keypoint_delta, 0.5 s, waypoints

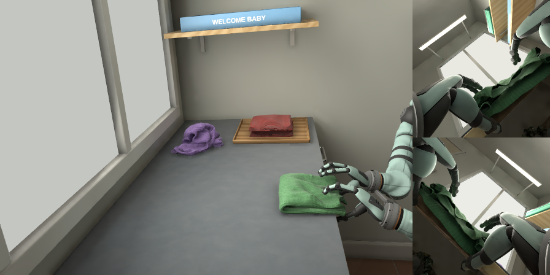R 309 504 961, -92 38 2, -38 -92 1, 72, tips 12 -3 104, 18 82 106, 3 82 105. L 284 494 835, -84 38 38, 34 93 -15, 72, tips 12 3 104, 18 -82 105, 3 -81 105. Base. Camera 1290, -3 32 95, 100 9 0

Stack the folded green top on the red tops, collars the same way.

R493459501498494500503502500t500501500i500500500m500500500 L494467501t500499501i500501500m500500500 B500500500
